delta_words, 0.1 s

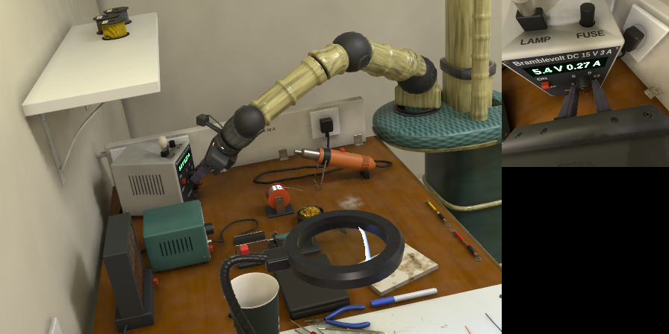R -230 646 1351, -70 66 28, 22 -18 96, 27. Camera 726, -6 43 90, 99 14 0

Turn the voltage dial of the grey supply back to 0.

R left 2 down 2 near 2 tipaway 15 ccw 1 tipright 3 close 3
